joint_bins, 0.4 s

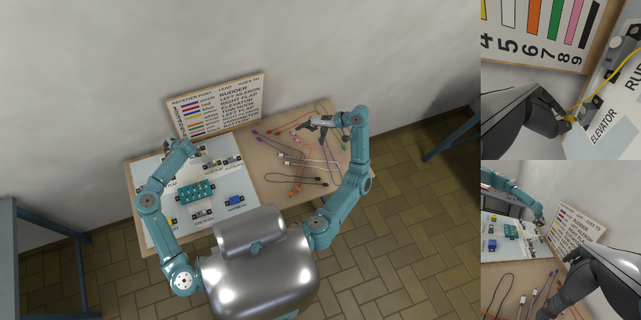R joints 66 60 -1 89 100 -106 -11, 471 -389 250, -4 30 -95, 75 63 17, 72, tips 15 -12 123, 16 105 124, 6 44 74. L joints 106 18 -102 67 49 -81 45, 695 213 80, 0 56 -83, -100 0 0, 4, tips 15 -34 124, 15 -61 126, 6 -45 64. Torso joints 226. Base. Camera -43 74 1356, 41 -13 -90, -33 -94 -2

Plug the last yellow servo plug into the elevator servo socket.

128 128 128 128 128 128 128 191 128 128 128 128 128 128 128 128 128 125 123 121 128 121 126 138 0 128 127 127 128 129 128 128 128 129 128 128 128 128
